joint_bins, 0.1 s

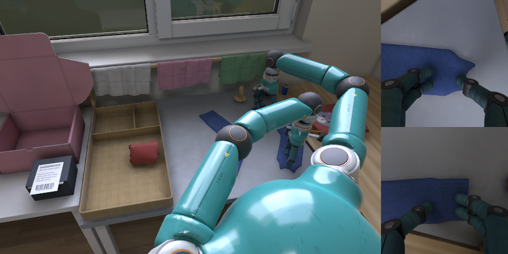R joints 110 92 -74 81 99 -90 14, 561 -469 21, -1 -2 -100, 100 2 -1, 34, tips 0 -26 146, 12 25 147, -12 25 146. L joints 148 -20 -76 42 -76 89 -138, 292 -335 22, 0 1 -100, -62 78 1, 34, tips 0 26 145, 12 -25 146, -12 -25 146. Torso joints 262. Base. Camera -66 301 721, 64 -39 -65, -52 -85 0

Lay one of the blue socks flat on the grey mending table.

128 128 128 128 128 128 128 69 128 128 128 128 128 128 128 128 128 128 128 128 128 128 128 128 69 128 128 128 128 128 128 128 128 128 128 128 128 128
